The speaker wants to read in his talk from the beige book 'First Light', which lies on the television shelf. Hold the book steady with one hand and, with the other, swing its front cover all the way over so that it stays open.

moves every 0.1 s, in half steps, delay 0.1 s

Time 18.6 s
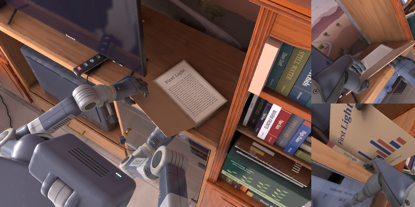C561 R506833408557554562543416534096t515488623i521606624m504605626r488607622l472604602e502766343 L475797418531593520422537449032t515477624i521429625m504429625r488429622l472427609e371784364

Rm500502499
hold
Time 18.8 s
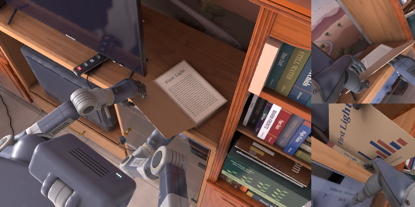C561 R506833408557554562543416534096t515488623i521606624m504605626r488607622l472604602e502766343 L474798418532592521423539449032t515477624i521429625m504429625r488429622l472427609e370785361

hold
Rm500503499
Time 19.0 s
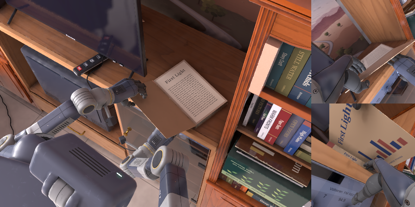C561 R506833408557554562543416534096t515488623i521606624m504605626r488607622l472604602e502766343 L474798418532592521423538449032t515477624i521429625m504429625r488429622l472427609e370784362

R487496476 L497504494501498499500t500509500i500491500m500491500r500491500l500491500
R469496441 L494514492503498497500t500517500i500483500m500483500r500486500l500483499
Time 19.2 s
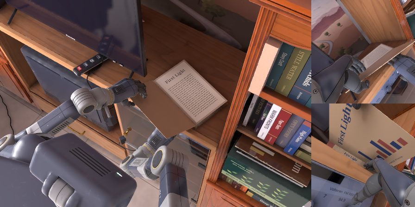C561 R506833408557554562543416534096t515488623i521606624m504605626r488607622l472604602e502766343 L474798418532592521423538449032t515477624i521429625m504429625r488429622l472427609e370784362

R463500429499500501500 L492524489506498494500t500524500i500476500m500479500r500478500l500481498
R475508443497500503500m500499500 L489532489507496490500t500524500i500476500m500475500r500477500l501482495
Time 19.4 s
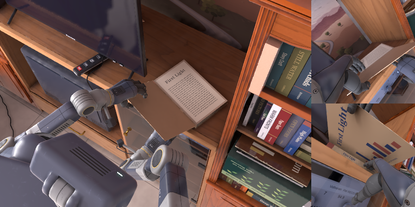C561 R503833403557554562543416534096t515488623i521606624m504608625r488607622l472604602e501765343 L473800418533592522424539449048t515485624i521421626m504421625r488422622l472418610e370786359

R487524456492500508500 L490536490507494490500t500520499i500484499m500480500r500482499l501487495
R496546459483500517500m500499501 L494536492506494492500i500491499r500489499l500490495e492506460
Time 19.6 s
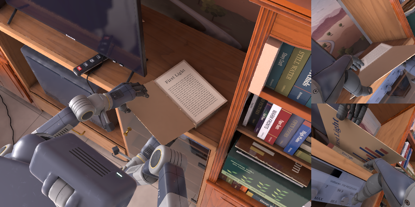C561 R500834396556555561544417535096t515488623i521606624m504608625r488607622l472604602e500765343 L472803417536590525426543449081t515501625i521404626m504406626r488406622l472405607e370788352

R507558453477498523500 L497530494504496493500i500496499r500493500e486492480
R516560445479498524500 L500522497504498496500e489492492
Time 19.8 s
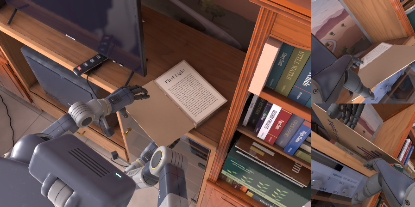C561 R499839392553562558548422540096t515488623i521606624m504607625r488607622l472604602e502766343 L471807416538588528429547448096t515511623i521396625m504395626r488397622l473399604e369789347

R523552443482498521500 L497514494r500498500e487488499
R524540451483498517500 L487504487499500501500e480480500
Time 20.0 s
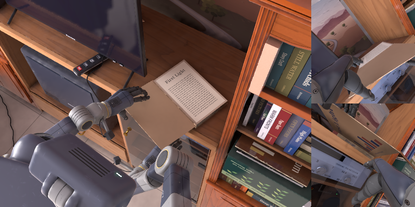C561 R500846386546572552555431547096t515488623i521606624m504607626r488607622l472604602e506767342 L471810416540587530430550448096t515512623i521395624m504394626r488393622l472396602e368788346

R523530460487498513500 L479494482496500504500e473472504
R520520469492500508500 L476488482496500507500e469466511
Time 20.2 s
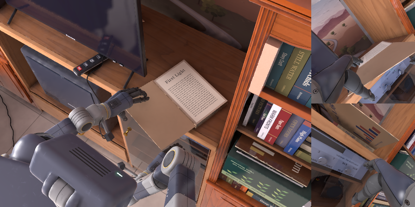C561 R503851380541578548559438552096t515488623i521606624m504607626r488607622l472604602e511767342 L470811415539587529430549448096t515512623i521394624m504394626r488393622l472396602e366786346

R514512477494500506500 L476472487500500500500e465454513
R510506487497500503500 L479450496507500490500e460448503
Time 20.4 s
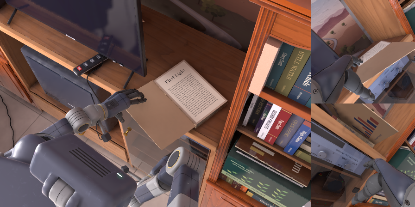C561 R505854377538581545561442554096t515488623i521606624m504607626r488607622l472604602e514768342 L467810413537589528429547447096t515512623i521394624m504394626r488393622l472396602e362783346

R506504492 L479436507511500483500e463448500
L480434520514500480500
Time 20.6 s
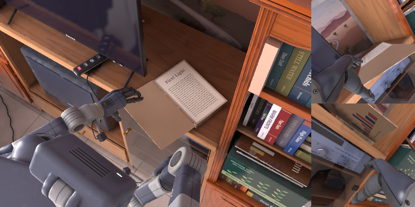C561 R506855376537582544561443555096t515488623i521606624m504607626r488607622l472604602e515767341 L465805413540586530431550448096t515512623i521394624m504394626r488393622l472396602e358777347

L483438531514500480500
L484442538514500480500
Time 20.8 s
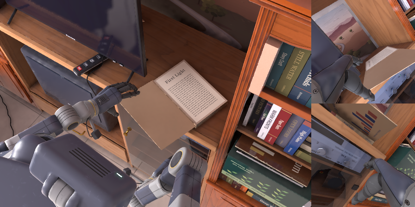C561 R506855375537582544561443555096t515488623i521606624m504607626r488607622l472604602e515768341 L463797416547582534435558451096t515512623i521394624m504394626r488393622l472396602e354771347

L489456531513500484500
hold
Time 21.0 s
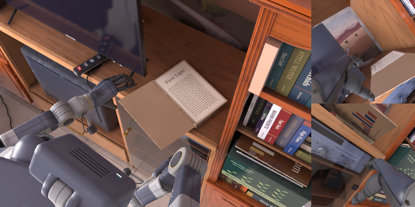C561 R506855375537582544561443555096t515488623i521606624m504607626r488607622l472604602e515768341 L461791420552576539439565455096t515512623i521394624m504394626r488393622l472396602e351764350

L500494500
L501498496
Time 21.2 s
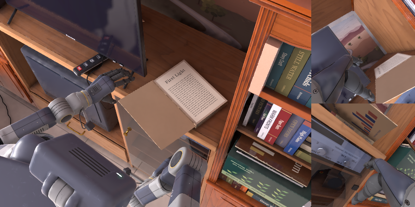C561 R506855375537582544561443555096t515488623i521606624m504607626r488607622l472604602e515768341 L461788422555573541441568457096t515512623i521394624m504394626r488393622l472396602e351762351

hold
hold
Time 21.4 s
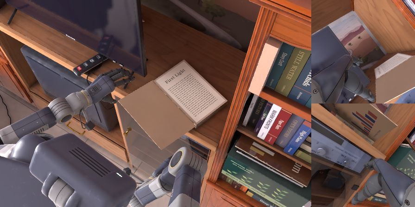C561 R506855375537582544561443555096t515488623i521606624m504607626r488607622l472604602e515768341 L461788422555573541441568457096t515512623i521394624m504394626r488393622l472396602e351762351

hold
hold
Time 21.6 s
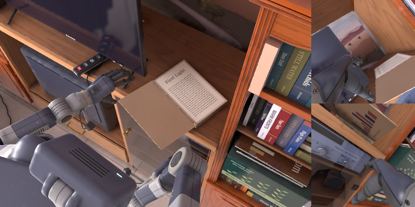C561 R506855375537582544561443555096t515488623i521606624m504607626r488607622l472604602e515768341 L461788422555573541441568457096t515512623i521394624m504394626r488393622l472396602e351762351

hold
hold
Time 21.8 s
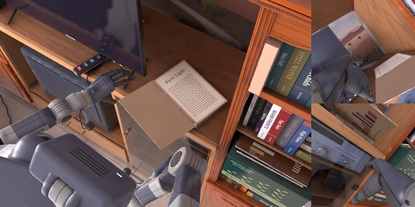C561 R506855375537582544561443555096t515488623i521606624m504607626r488607622l472604602e515768341 L461788422555573541441568457096t515512623i521394624m504394626r488393622l472396602e351762351

hold
hold
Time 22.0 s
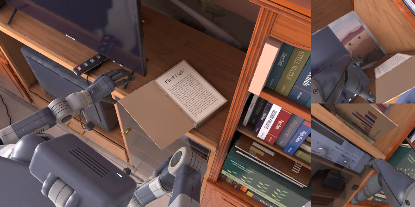C561 R506855375537582544561443555096t515488623i521606624m504607626r488607622l472604602e515768341 L461788422555573541441568457096t515512623i521394624m504394626r488393622l472396602e351762351

hold
hold
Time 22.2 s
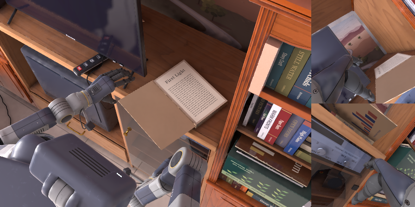C561 R506855375537582544561443555096t515488623i521606624m504607626r488607622l472604602e515768341 L461788422555573541441568457096t515512623i521394624m504394626r488393622l472396602e351762351

done
